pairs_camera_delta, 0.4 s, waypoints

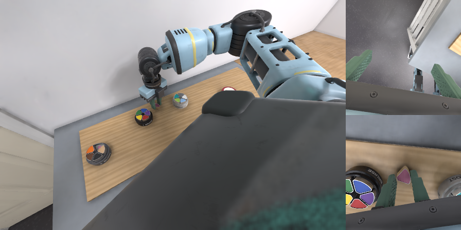R -78 -50 544, 0 59 81, 66 -61 44, 27. L -386 262 123, 1 59 81, 70 -58 42, 110. Base. Head -46 54. Camera 1250, 0 -58 -81

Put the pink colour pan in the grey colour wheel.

R: position x=+0 y=-8 z=-12 rotation rx=+0.0 ry=+0.1 rz=+0.1 grip=-7 | base forward=+0 left=+0 turn_left=+0.0
